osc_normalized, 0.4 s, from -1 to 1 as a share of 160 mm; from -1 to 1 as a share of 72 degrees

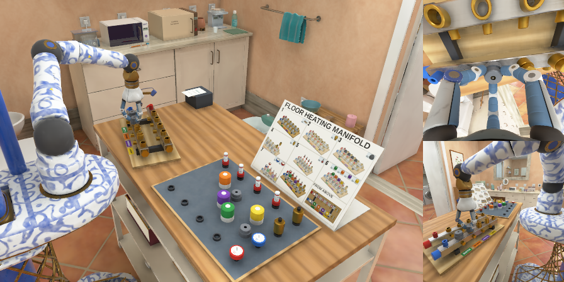R 429 343 105, -3 2 -100, -78 -62 1, 30, tips 0 -23 146, 19 12 145, -21 11 147. Base. Camera -25 -960 801, 47 71 -52, 84 -55 1

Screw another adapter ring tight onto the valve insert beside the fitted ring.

[0.000, 0.000, 0.000, 0.000, 0.000, 0.000, 0.36, 0.000, -0.052, -0.001, 0.040, 0.018, 0.006, -0.044, 0.025, 0.000, 0.000, 0.000, 0.000]
